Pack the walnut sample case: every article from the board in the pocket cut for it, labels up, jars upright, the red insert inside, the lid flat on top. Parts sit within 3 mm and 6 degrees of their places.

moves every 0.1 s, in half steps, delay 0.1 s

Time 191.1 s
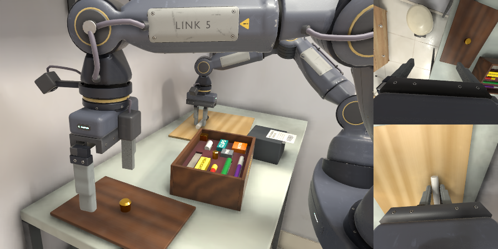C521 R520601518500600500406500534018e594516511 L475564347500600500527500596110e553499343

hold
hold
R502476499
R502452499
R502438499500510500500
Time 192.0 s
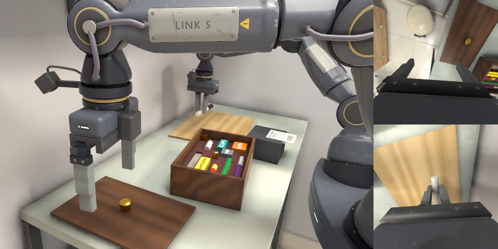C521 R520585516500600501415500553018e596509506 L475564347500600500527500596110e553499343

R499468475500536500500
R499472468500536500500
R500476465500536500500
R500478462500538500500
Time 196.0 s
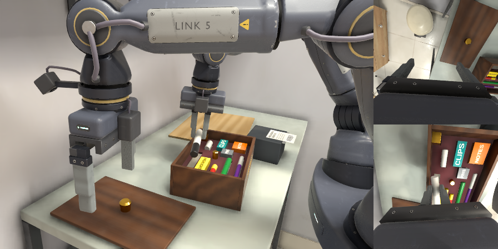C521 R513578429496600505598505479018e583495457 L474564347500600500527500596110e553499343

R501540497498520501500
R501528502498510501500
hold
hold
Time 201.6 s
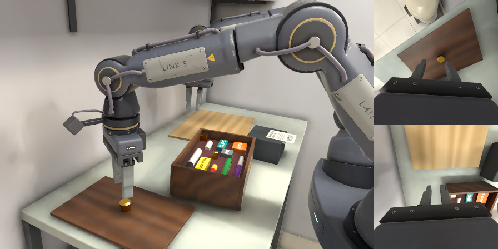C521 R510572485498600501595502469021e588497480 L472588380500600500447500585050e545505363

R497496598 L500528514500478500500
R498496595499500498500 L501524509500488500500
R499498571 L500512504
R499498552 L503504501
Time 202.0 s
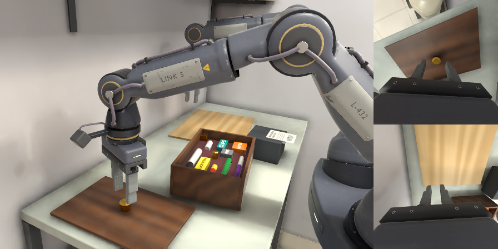C521 R509572505500600500595500469021e586502487 L472593382500600499438500578050e544507365

R500496526
R501498506
hold
hold
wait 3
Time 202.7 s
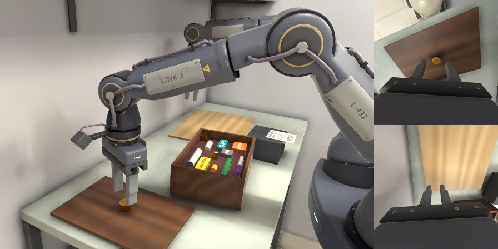C521 R509572508499600500595501469021e585503488 L472593382500600500438500578050e544507365

R501498497 L501498497
hold
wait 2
L502518503502498499500
L502536503
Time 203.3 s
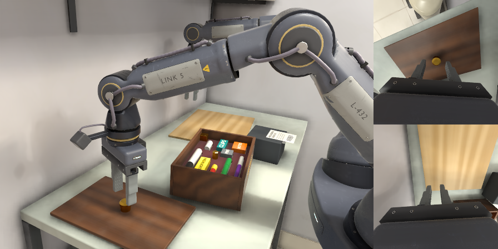C521 R509572508499600500595501469021e585503488 L472593382500600500438500578050e543508365

L501540502
L503530501501500502468
L503516501
L502506499
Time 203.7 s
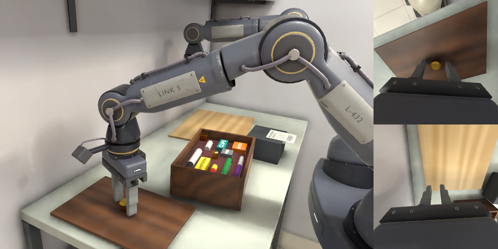C521 R509572508499600500595501469021e585503488 L472601383500600501437500578050e542510366

hold
hold
hold
L502476499
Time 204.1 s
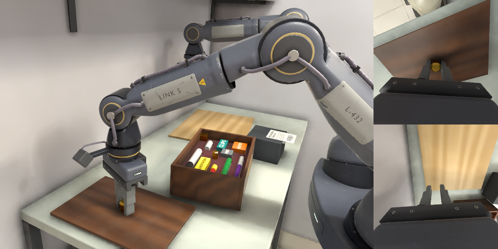C521 R509572508499600500595501469021e585503488 L472602383500600501437499578025e542510365

L502452499500500500491
L502428499
L506414501
L516408514500502500500
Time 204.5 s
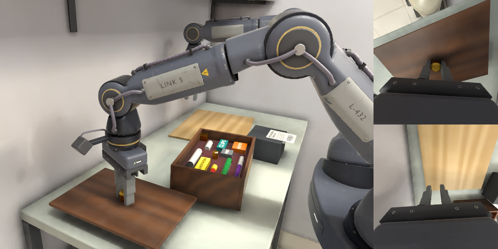C521 R509572508499600500595501469021e585503488 L472591383500600501437500578025e545505364

L530414526500506500500
L542438533500518500500
L545462538500530500500
L546480540500536500500
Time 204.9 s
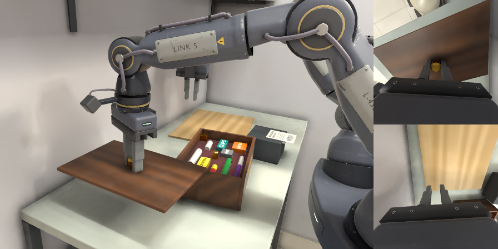C521 R509572508499600500595501469021e585503488 L479575389500600501445499583025e553498365

L549488540500536500500
L551494541503536501500
L551496541503536501500
L550496542500536500500
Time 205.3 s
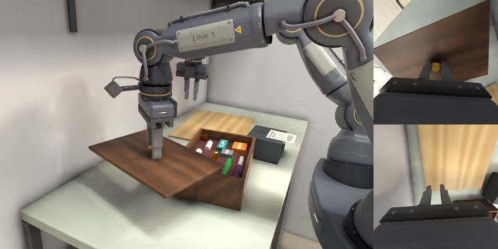C521 R509572508499600500595501469021e585503488 L489574398500600501470499595025e559493364

L548498539500536500500
L549496540501536502500
L551496541501536502500
L551496541500536500500
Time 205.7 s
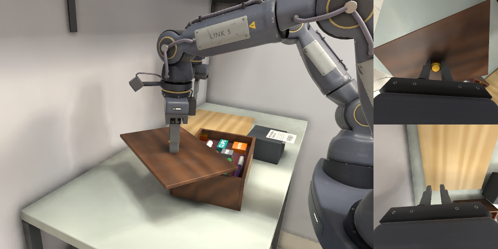C521 R509572508499600500595501469021e585503488 L500574407499600502498498600025e563491364

L549498540500534500500
L549498540500536500500
L549496540500536500500
L549496540501536502500
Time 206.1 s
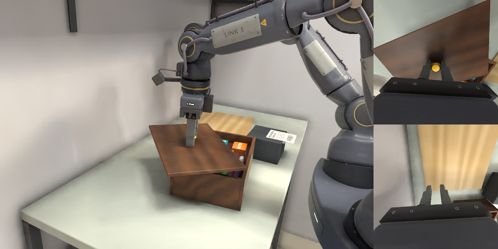C521 R509572508499600500595501469021e585503488 L510574416500600501525499597025e566489365

L545498538501536502500
L541500531501536502500
L536500527501536502500
L531502523500536500500
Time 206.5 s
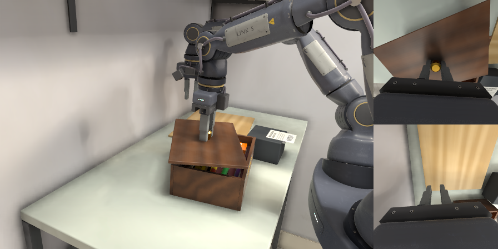C521 R509572508499600500595501469021e585503488 L519574424499600502550499586025e568488366

L524506520500532500500
L517512513500522500500
L510514505500510500500
L507508503
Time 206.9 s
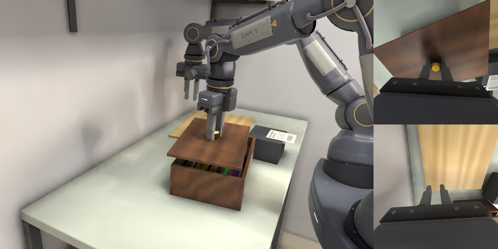C521 R509572508499600500595501469021e585503488 L524577428499600502567499574025e567489368

hold
hold
hold
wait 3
L507500493501502502500
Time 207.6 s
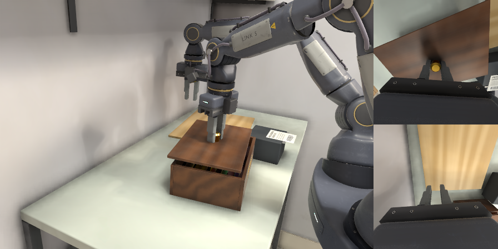C521 R509572508499600500595501469021e585503488 L524577429499600502567499574025e567489368

L514504489502504503500
L514504492
L510502496
L506502499
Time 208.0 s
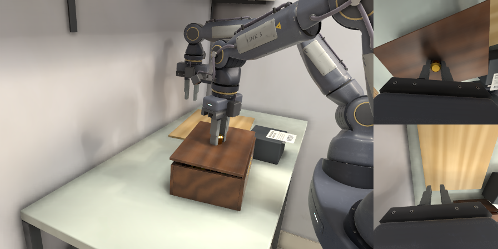C521 R509572508499600500595501469021e585503488 L526579427498600503569499573025e568488366

L503502498
L504500495
L505498492
L503500493499500498500
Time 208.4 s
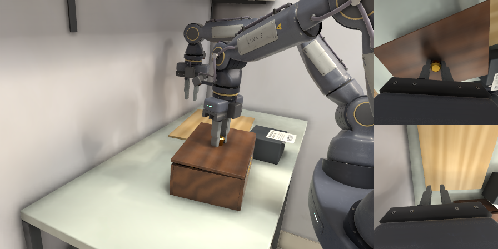C521 R509572508499600500595501469021e585503488 L527579427498600503569499573025e569488366

L502502496
L502504499496500498500
L500504500
L500502500
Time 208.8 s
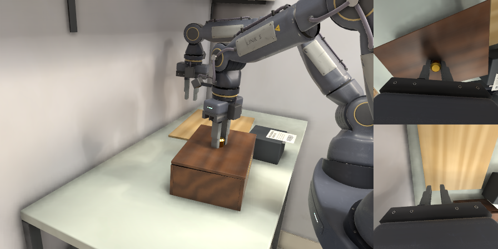C521 R509572508499600500595501469021e585503488 L527581426500600501569500573025e567488367

L502498499500500500500
hold
hold
L502500499500500500511
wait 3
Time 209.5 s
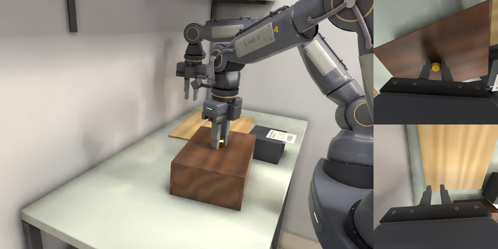C521 R509572508499600500595501469021e585503488 L527581427500600501569499573035e567489367

hold
hold
L501476497
L502454496
L514436489
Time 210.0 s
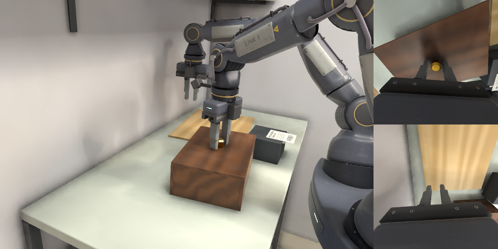C521 R509572508499600500595501469021e585503488 L527578426500600501569500573036e569488366

L527432476
L546442460
L561460446
L566474440
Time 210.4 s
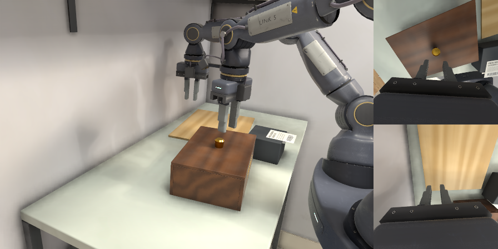C521 R509572508499600500595501469021e585503488 L534565420500600501569500573036e578483355

L564486444
L550492455
L537494468
L518498484
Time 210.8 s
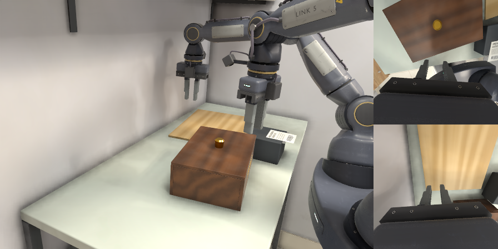C521 R509572508499600500595501469021e585503488 L546562409499600501569500573036e587481344

hold
L502498499
hold
hold
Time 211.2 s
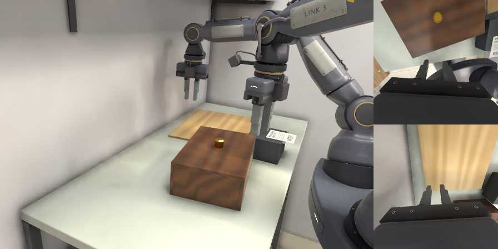C521 R509572508499600500595501469021e585503488 L548562408500600501569500573036e587481343

hold
hold
hold
hold
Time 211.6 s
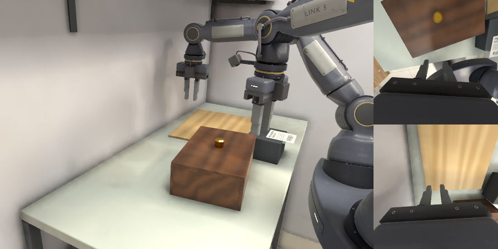C521 R509572508499600500595501469021e585503488 L548562408500600501569500573036e587481343

hold
hold
hold
hold
